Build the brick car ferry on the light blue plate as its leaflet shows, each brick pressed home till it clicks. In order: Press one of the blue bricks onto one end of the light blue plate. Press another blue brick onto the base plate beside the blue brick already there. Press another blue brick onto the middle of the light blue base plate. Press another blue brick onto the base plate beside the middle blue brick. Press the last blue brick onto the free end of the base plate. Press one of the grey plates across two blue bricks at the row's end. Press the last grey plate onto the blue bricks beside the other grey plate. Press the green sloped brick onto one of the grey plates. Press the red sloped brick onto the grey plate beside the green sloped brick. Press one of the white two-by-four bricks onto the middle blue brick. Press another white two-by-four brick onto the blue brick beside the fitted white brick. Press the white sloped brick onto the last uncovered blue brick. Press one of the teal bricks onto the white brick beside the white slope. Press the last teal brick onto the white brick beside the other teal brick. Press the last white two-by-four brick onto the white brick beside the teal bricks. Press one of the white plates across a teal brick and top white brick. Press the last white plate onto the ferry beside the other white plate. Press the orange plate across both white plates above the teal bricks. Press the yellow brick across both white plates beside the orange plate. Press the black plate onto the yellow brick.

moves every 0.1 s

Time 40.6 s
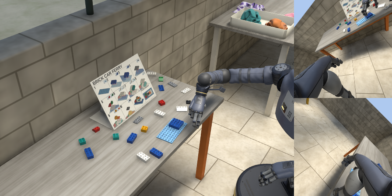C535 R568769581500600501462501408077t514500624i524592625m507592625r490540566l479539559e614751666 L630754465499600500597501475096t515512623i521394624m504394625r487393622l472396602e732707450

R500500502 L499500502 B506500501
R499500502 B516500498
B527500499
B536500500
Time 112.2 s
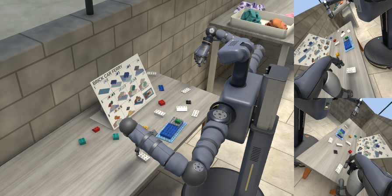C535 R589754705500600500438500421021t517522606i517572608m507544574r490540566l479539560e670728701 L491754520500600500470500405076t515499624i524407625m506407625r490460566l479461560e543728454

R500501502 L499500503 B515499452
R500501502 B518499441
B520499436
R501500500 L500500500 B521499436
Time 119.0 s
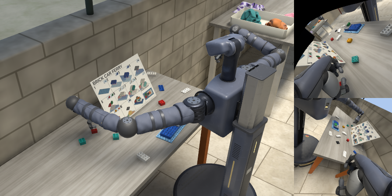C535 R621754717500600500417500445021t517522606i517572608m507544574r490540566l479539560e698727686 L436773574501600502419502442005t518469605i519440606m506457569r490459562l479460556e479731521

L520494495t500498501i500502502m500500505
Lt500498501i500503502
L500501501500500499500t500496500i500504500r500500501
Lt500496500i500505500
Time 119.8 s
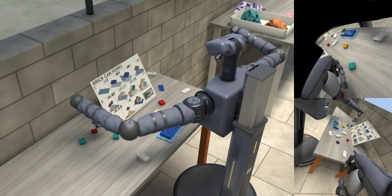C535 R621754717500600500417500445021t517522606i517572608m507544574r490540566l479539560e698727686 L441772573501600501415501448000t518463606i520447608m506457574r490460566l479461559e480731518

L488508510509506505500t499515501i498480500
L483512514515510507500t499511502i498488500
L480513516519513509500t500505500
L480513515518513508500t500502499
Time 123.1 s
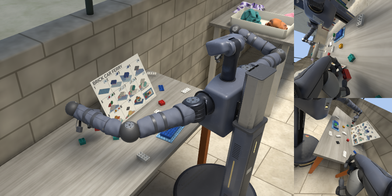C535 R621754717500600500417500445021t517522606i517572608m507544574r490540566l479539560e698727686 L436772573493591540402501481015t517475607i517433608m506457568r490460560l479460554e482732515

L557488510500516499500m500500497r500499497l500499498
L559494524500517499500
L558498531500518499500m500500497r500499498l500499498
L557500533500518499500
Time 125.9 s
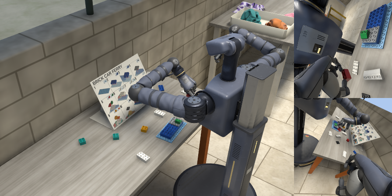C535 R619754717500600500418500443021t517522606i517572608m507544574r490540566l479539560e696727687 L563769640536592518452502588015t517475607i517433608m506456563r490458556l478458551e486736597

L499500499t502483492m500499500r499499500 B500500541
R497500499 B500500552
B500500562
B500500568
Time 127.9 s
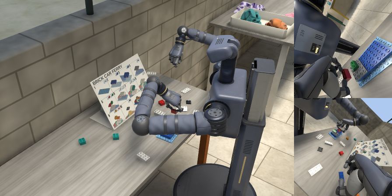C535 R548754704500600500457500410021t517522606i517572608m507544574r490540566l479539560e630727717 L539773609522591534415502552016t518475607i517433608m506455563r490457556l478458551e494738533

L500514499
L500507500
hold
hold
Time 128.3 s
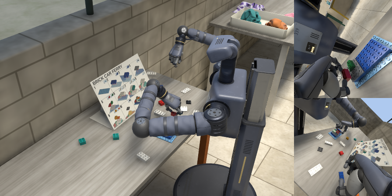C535 R548754704500600500457500410021t517522606i517572608m507544574r490540566l479539560e630727717 L539776609522591534415502552016t518475607i517433608m506455563r490457556l478458551e494740533

L500505501500499500500
L500510501500498501500
L500511501
L500511500
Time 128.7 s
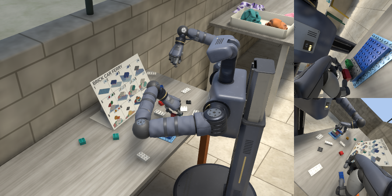C535 R548754704500600500457500410021t517522606i517572608m507544574r490540566l479539560e630727717 L539780609521592534414501550016t518475607i517433608m506455563r490457556l478458551e494742532

L501508499e500500499
L502505499
L501503499
L500504499
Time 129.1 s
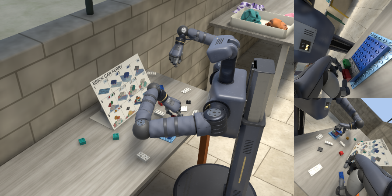C535 R548754704500600500457500410021t517522606i517572608m507544574r490540566l479539560e630727717 L539782609521592534414501550016t518475607i517433608m506455563r490457556l478458551e494742532

L500503500
hold
hold
L500499500
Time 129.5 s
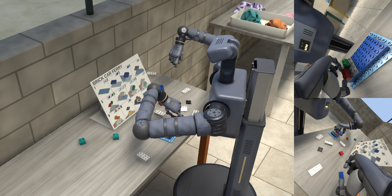C535 R548754704500600500457500410021t517522606i517572608m507544574r490540566l479539560e630727717 L539783609521592534414501550016t518475607i517433608m506455563r490457556l478458551e494743532

L500497500
L501498500
L502500500
L501502500
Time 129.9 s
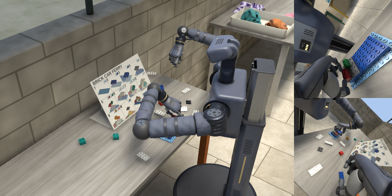C535 R548754704500600500457500410021t517522606i517572608m507544574r490540566l479539560e630727717 L540782609521592534414501550016t518475607i517433608m506455563r490457556l478458551e494742532

L500503500
L500503500
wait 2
Lt500491497i501509497
L501500500t500499500i500501500
Lt500502500i500499500
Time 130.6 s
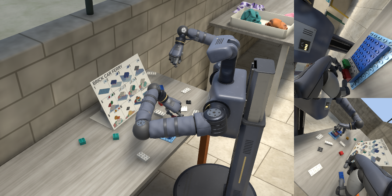C535 R548754704500600500457500410021t517522606i517572608m507544574r490540566l479539560e630727717 L540783609521592534414501550016t517475607i517433609m506455563r490457556l478458551e495743532

Lt500503500i500497500
L500497500t500505500i500496500
L500494500
L500493500494500503500t500501500i500497500m500501504r500501502l500501503
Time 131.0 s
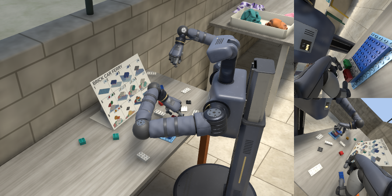C535 R548754704500600500457500410021t517522606i517572608m507544574r490540566l479539560e630727717 L540781609520592533414501550023t517479607i517429609m506455563r490457556l478458551e494742532

L500495500487500507500i499499499m500502507r500502506
L501496500484500509500t499499500m500502507r500501505l501502506
L501496500484500509500i500500499m500501507l501501503e501479526
L500496500485500508500m500500505r500500502l501502503e503481527
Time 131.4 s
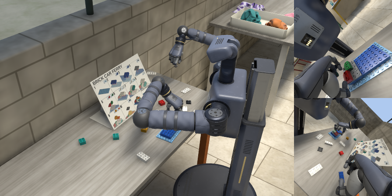C535 R548754704500600500457500410021t517522606i517572608m507544574r490540566l479539560e630727717 L539780608508599510414501550021t517479607i517428608m506457572r490459562l478460556e494734543

L500497499486500508500r500500502l501501503e504485525
L500499499491500505500
Lr500500502
Lr500500502l500500501
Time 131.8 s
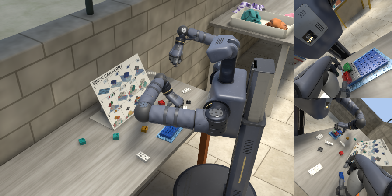C535 R548754704500600500457500410021t517522606i517572608m507544574r490540566l479539560e630727717 L539779607502600499413502550021t517479607i517428608m506457574r490459564l479461559e496730549

Ll500500501
Lt500495499i500504500r500501502
L501500500t501488499i501512500
hold
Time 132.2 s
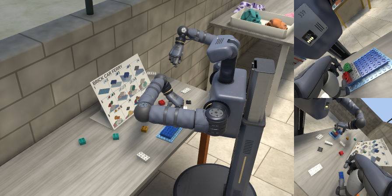C535 R548754704500600500457500410021t517522606i517572608m507544574r490540566l479539560e630727717 L539779607502600500413502550011t517472606i517435608m506457574r490460566l479461559e496730549

L500503500t501492500i501511500
L500506500t500496500i500505500
L500507500t500497500i500504500
L500507500t500500501i500501499
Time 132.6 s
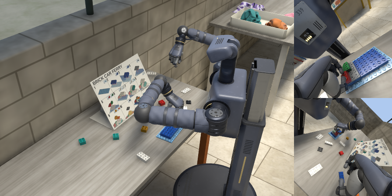C535 R548754704500600500457500410021t517522606i517572608m507544574r490540566l479539560e630727717 L539781607502600499413502550001t517465606i518442608m506457574r490460566l479461559e496732549

L500507500t500502499i501506498m500500499r500500499l500500499
L500510500t501495496i502510495m500500497r500500497l501499498
L500513500t501489493i503514492l501500497
L500515500t501489495i502511495m500500497r500500497l501499497e500503500
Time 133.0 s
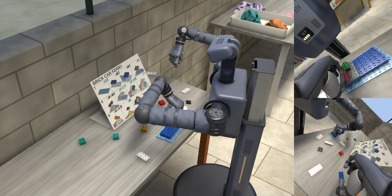C535 R548754704500600500457500410021t517522606i517572608m507544574r490540566l479539560e630727717 L540783607502600500413502550000t518462601i520450602m506457571r490460564l479461557e496733549

Lt501492499i501506499m500500497r500500497e500502500
Lt500493500i500505500m500500497r500500497l501500498
Lt500494500i500504500m500500497r500500497l500500498
L498512498t500495500i500503501m500500497r500500497l500500498
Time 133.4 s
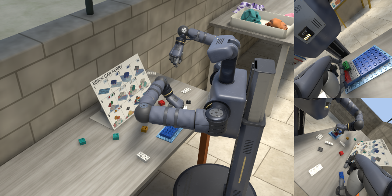C535 R549754704500600500457500410021t517522606i517572608m507544574r490540566l479539560e630727717 L540784608502600499414502550000t518462601i521450602m506457567r490460560l479460554e496732550

Lt500496501i498501502m500500497l500500498
Rt500498504i499503505m499500504 Lt501496501i500502501m500500497r500499497l500499498
Rt501489513i500514514m498505523
Rt500477517i502526516m498528544 Lm500499498
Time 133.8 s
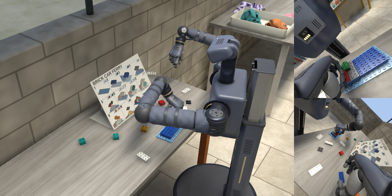C535 R548754704500600500457500410032t517516615i516582618m504544588r490540566l479539560e630727717 L539784607502600499414502550000t518462601i520450602m506457564r490459557l478459552e496732550

Rt499470512i504527510m501554545 Lr500499499l500499499
Rt499476505i504514504m504552529 Lm500499499
Rt498487500i502507500m501538508 Lm500499499r500499499l500499499
Rt499495499i503503500m500518500 Lr500499499
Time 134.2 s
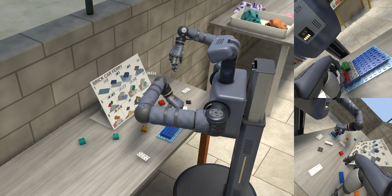C535 R548754704500600500457500410096t516489623i521605624m507601626r490540566l479539560e630727717 L539784607502600499413502550000t518462601i520450602m506455563r490458557l478458551e496732550

hold
R498501501500501500500t500504501i502494501m499496500 L500509499
R492504507500504500500t500509501i501493501m500489500 L499496498500499500500t500500503i499498503m500501503r500500501l500501501
R484509514500509500500i501493501 L498481493500497500500t500506505i498489505m500502507r500501506l501501503
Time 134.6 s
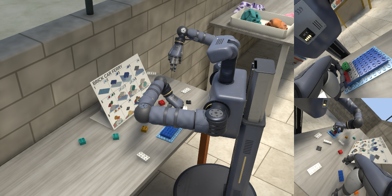C535 R546755706500600500453500412090t516494624i523599625m506598625r490540566l479539560e629727718 L539782607502600499413502549000t518462603i520449604m506456564r490458557l478459551e496732549

R474514522500517500500t499506500i500495500m500495500 L491474478501491500500t499510504i497484504m500501507l501502507
R468517528500525500500t500504501i500497500 L485476462501484500500t500511504i498485503r500501504l500501505e493487444
R466518529500530500500t500513502i500493501m500494500r500501498l500501498 L480483452500479500500t500508502m500500502r500502504e497489430
R466519530501533500500t500501500i500499500m500499500r500501500l500501500 L479487449500476500500t500504500m500500505l500500502e505492424
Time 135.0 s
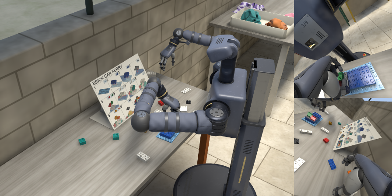C535 R532763719501600499423500436075t515503626i524593626m506592625r490540565l479539559e624727719 L532772590502600500403501525014t518473608i517432608m506457570r490460563l478460557e493727527

R466520531501535500500l500500501e490504502 L479489450500474500500r500501503e513495422
R466519531501535501500r500500501l500499501 L479490452499472500500e521496423
R467518529501533501500e485499502 L480491452499471500500r500499501l500500501e528496428
R468518528501531500500 L481491452499471499500r500499501e535500432
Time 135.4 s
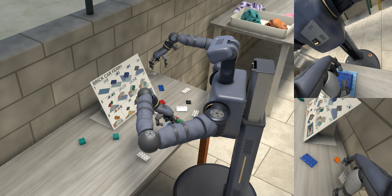C535 R517771732501600499402501482080t515499624i524594626m506594625r490541566l479539560e618730720 L522767568501600501402501482015t518474607i517432608m506456574r490460565l478460559e502725493

R470516526501525501500 L480491454500470500500e541500438
R475515522501519501500 L480492454499470500500l501501501e546499443
R482510517501513501500 L481491454499470500500
R488507511501507500500 L481491454499470500500
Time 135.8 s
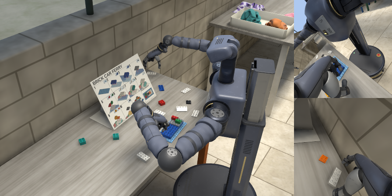C535 R508777741500600499400500508081t515499624i524595626m506594625r490541566l479539560e609731721 L513764548501600501421502439015t517474607i517432608m506456574r490460566l479461560e522725467

R494504505501503500500 L481491454499470500500
L480491453499471500500
L480491452499472501500
L480490451499473501500
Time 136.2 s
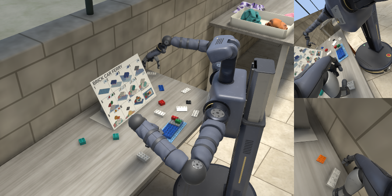C535 R507777742500600500400500509081t515499624i524595626m506594625r490541566l479539560e607731721 L504759526500600501455501411015t517474607i517432608m506456574r490460566l479461560e543727454

L480490452499475500500
L480491454499478500500
R500500501 L482493460499483500500
L486494467499487500500
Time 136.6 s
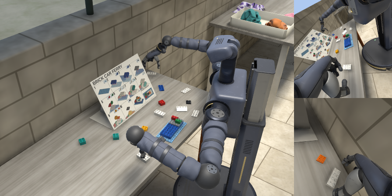C535 R507777742500600500400500509081t515499624i524595626m506594625r490541566l479539560e607731721 L497756509500600501482501402015t517474607i517432608m506456574r490460566l479461560e555728450

R500500500 L490495476499492500500
L493497485500496500500
L496499493500498500500
hold
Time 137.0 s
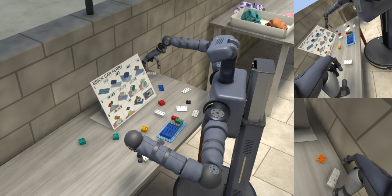C535 R507777742500600500400500509081t515499624i524595626m506594625r490541566l479539560e607731721 L493754501500600501491501400015t517474607i517432608m506456574r490460566l479461560e557728449

hold
hold
R500508499
R500517499500501500500
R501524499500502500500
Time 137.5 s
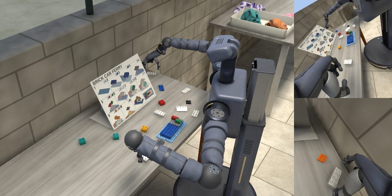C535 R507781742500600500400500510081t515499624i524595626m506594625r490541566l479539560e607732721 L493755502500600500491500400015t517474607i517432608m506456574r490460566l479461560e557728449

R501525500
R500520500
R500513500500500501500
R500507500
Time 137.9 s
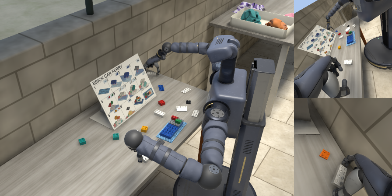C535 R507790742500600500401500511081t515499624i524595626m506594625r490541566l479539560e607733721 L493754502500600500491500400015t517474607i517432608m506456574r490460566l479461560e557728449

hold
hold
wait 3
R499499499
hold
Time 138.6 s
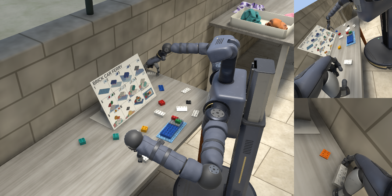C535 R507790742500600500401500511081t515499624i524595626m506594625r490541566l479539560e607733721 L493754502500600500491500400015t517474607i517432608m506456574r490460566l479461560e557728449

hold
hold
Rt500509500i500492500m500492500
R500500500499500499500t500512500i500489500m500488500
Rt500512500i500489500m500488500
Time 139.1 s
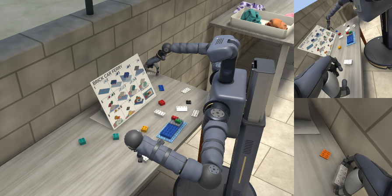C535 R506790742500600499401500511063t515508624i524586626m506585625r490541566l479539560e607733721 L493754502500600500491500400015t517474607i517432608m506456574r490460566l479461560e557728449

Rt500511500i500489500m500488500
R500499500t500507500i500498500m500497499
R501496500t501526496i499490499m500490497r500500498l500501498
R501487499t503544490i498483498m499482495r500500497l501500497
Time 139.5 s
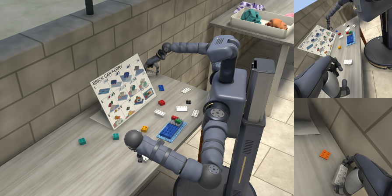C535 R507789742500600499401500511059t515509624i524583626m506583625r490540566l479539559e607733721 L493754502500600500491500400015t517474607i517432608m506456574r490460566l479461560e557728449

R503478496501498501500t504547487i498478497m499478494
R512473483501492501500t504547485i498475495m499474493r500500497l501501497
R523473469500485500500i499474495r500500497l501500497
R530477458499480500500t504547485
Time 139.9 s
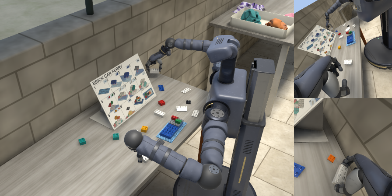C535 R512779734500600500400500499057t515511624i523583625m506583625r491540562l479540555e614731721 L493755502500600500491500400015t517474607i517432608m506456574r490460566l479461560e557728449

R533481452499476500500r500500497l500500498
R532485450499474499500
R529487450499472499500t504544487i498477496m500477494r499501497l500501498
R524489449499470500500t504542489i498479497m500478495
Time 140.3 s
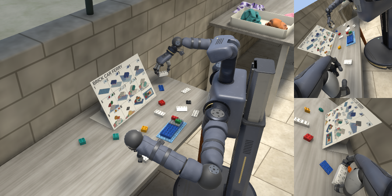C535 R527771710500600500410500456057t515511625i524583625m506583625r490541558l479540553e625728719 L493754502500600500491500400015t517474607i517432608m506456574r490460566l479461560e557728449

R520491448499470500500t503540490i498480497m500479495l500501498
R516493447499469499500t503539490r500501498
R512495446499468499500t503538490i498481497m499480495l500501499
R507497446499468500500t503538491r500501499
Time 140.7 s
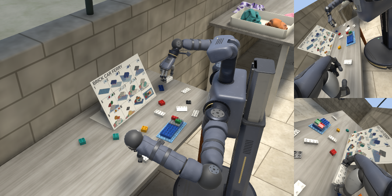C535 R533768686500600500440500420058t515511624i523583625m506583625r490542556l478541551e624728719 L493754502500600500491500400015t517474607i517432608m506456574r490460566l479461560e557728449

R505498446499468500500r500502499
R503499446499468499500t503540490i499480497m500479495e460504505 Le500501500
R501499446499468499500e452503503
R500499446499468500500e448503500
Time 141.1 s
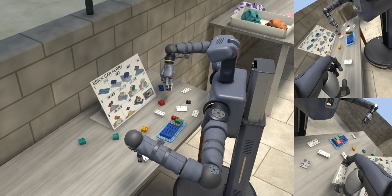C535 R534768662500600500486500401057t515511625i524583625m507583625r490543556l478541551e606730721 L493754502500600500491500400015t517474607i517432608m506456574r490460566l479461560e557728449

R501500447499469500500
R501500446500469500500
R501500445500469500500
R500500444500470500500
